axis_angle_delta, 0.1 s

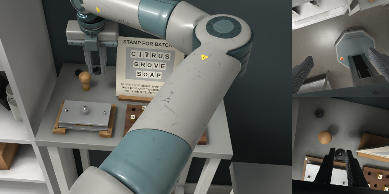R 660 -94 1011, 14 2 -99, 19 -98 0, 24. L 330 161 1233, 0 0 -100, 0 -100 0, 128. Camera 6 -332 1611, 69 9 -72, 19 -98 6

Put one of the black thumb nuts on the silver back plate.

right position: -6.0 -2.9 -0.2; rotation: -0.01 0.03 1.00 21.8; gripper: 0.0
left position: 0.0 0.0 0.0; rotation: 0.36 -0.24 0.90 0.1
